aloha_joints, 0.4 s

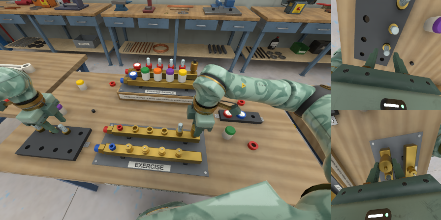R joints 70 49 -69 132 -148 127 139, 349 -189 980, 0 0 -100, -96 27 0, 35. L joints 89 55 -90 92 117 -102 -36, 507 331 961, 0 1 -100, 97 -25 0, 43. Torso joints 350. Base. Head -14 50. Camera 136 -18 1382, 63 -15 -77, -24 -97 0
[1.549, 0.954, -1.573, 1.599, 2.035, -1.772, -0.628, 0.39, 1.216, 0.862, -1.207, 2.307, -2.575, 2.208, 2.426, 0.32, 0.350, 0.000, 0.000, 0.000, -0.241, 0.871]

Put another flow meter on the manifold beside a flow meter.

[1.448, 0.928, -1.566, 1.551, 1.926, -1.661, -0.689, 0.39, 1.214, 0.862, -1.207, 2.307, -2.576, 2.206, 2.429, 0.27, 0.350, 0.000, 0.000, 0.000, -0.240, 0.872]
